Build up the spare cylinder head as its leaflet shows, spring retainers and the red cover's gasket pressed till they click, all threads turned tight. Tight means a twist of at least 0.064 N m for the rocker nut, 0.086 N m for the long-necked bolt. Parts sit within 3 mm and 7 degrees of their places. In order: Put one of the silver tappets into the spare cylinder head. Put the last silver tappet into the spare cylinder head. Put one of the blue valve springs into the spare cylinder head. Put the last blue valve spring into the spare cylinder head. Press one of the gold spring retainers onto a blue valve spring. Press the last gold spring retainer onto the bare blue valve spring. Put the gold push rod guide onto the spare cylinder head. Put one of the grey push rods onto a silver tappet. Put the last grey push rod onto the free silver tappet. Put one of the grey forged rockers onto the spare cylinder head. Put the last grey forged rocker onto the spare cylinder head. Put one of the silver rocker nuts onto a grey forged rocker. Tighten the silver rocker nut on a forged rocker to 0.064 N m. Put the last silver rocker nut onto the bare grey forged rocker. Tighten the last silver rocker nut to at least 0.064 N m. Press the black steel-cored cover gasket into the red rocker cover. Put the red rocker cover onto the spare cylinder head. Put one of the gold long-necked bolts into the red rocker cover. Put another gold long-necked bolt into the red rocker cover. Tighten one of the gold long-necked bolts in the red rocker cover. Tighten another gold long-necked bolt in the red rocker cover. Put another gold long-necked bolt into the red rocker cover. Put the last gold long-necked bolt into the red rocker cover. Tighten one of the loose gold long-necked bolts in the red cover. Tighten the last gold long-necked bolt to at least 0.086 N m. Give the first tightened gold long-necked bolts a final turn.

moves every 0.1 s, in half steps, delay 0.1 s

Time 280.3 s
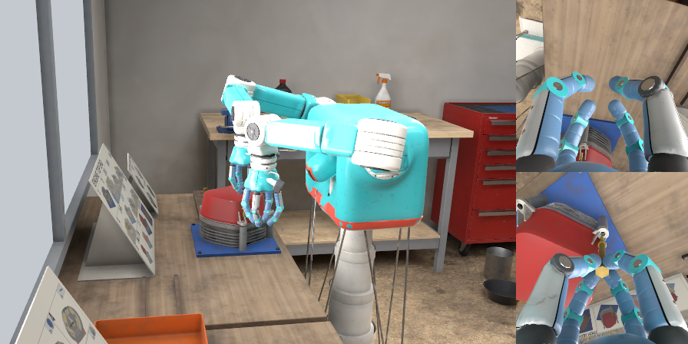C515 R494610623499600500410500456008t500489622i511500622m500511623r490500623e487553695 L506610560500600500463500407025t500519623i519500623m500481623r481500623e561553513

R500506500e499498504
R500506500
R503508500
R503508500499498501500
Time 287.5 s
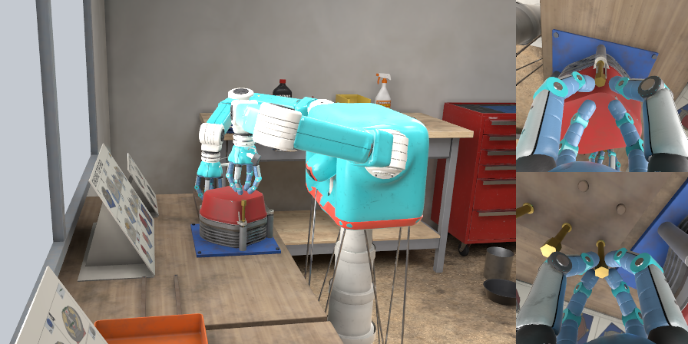C515 R463638688494600499490499400011t500487623i513500624m500512624r487500624e487570756 L494610624500600500463500407025t500519623i519500623m500481623r481500623e514553554

Rt500503499i495500498m500495498r505500498
Rt500509495i486500492m500485491r514500492
Rt500515490i478500485m500477484r522500485 L501498501
Rt500517489i476500483m500475482r523500484
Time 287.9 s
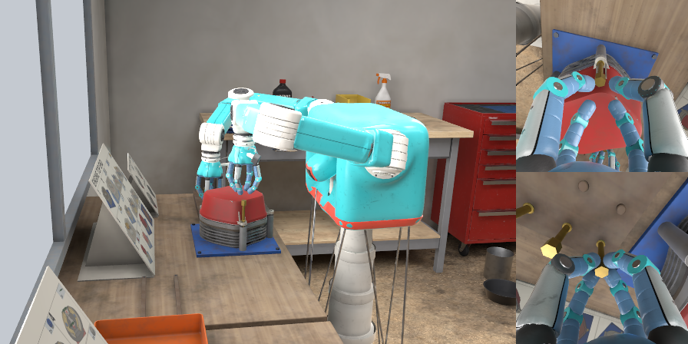C515 R463638688495600499490499400008t500489623i511500623m500510624r489500623e487570756 L494610624500600500463500407025t500519623i519500623m500481623r481500623e514553554

R503494500t500516490i477500484m500476483 L501498501499502501500
R503476500 L504510501500514503500
R501460501 L504522501501524501500
R500462500500490500500 L504524501501524501500
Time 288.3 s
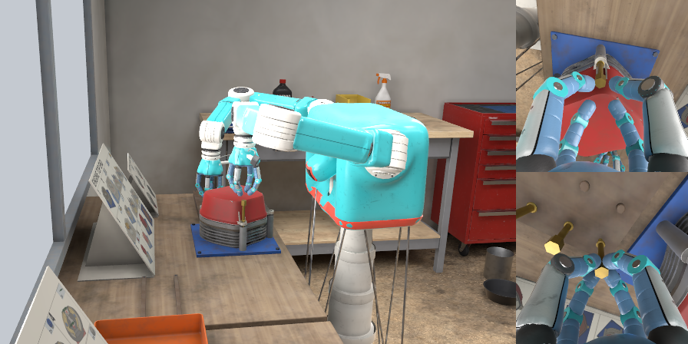C515 R463634688494600499490499400007t500489623i510500623m500510623r489500623e488568756 L494613624499600500455500411025t500519623i519500623m500481623r481500623e513555554

R501470499501476499500 L503522503500518500500
R504476499501470499500 L501520501500510500500
R504478499500466500500 L500516500
R507480496500464500500 L503508500
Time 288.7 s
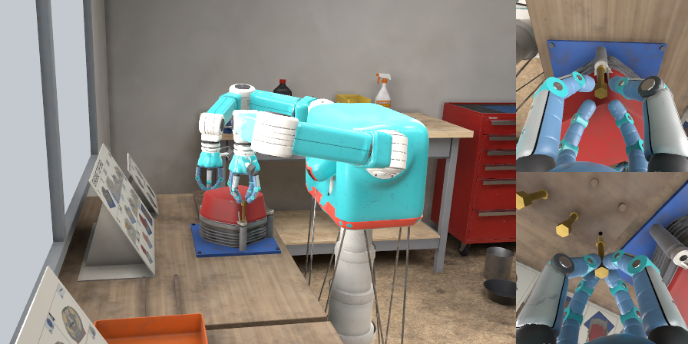C515 R463629688495600499512499401007t500489623i510500623m500510623r489500623e488565757 L494618624499600501447500415025t500519623i519500623m500481623r481500623e513558554

R509482494499464499500
R510482493499464499500
R511482492500466500500
R513484490501464499500
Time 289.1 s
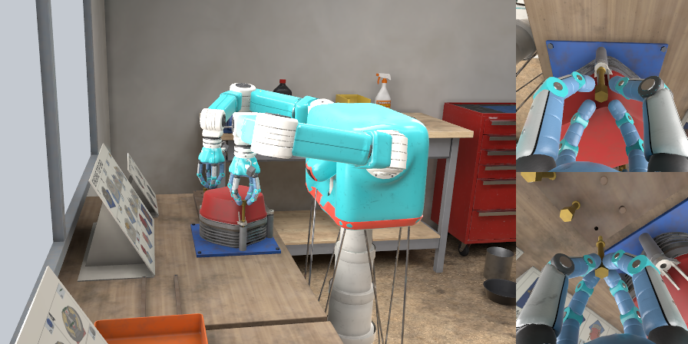C515 R465626687496600498538499407007t500489623i510500623m500510623r489500623e488565756 L494618624499600501447500415025t500519623i519500623m500481623r481500623e512558554

R513484490501464499500
R511484492500466500500e499488493
R513484490500464500500
R513484490501464499500
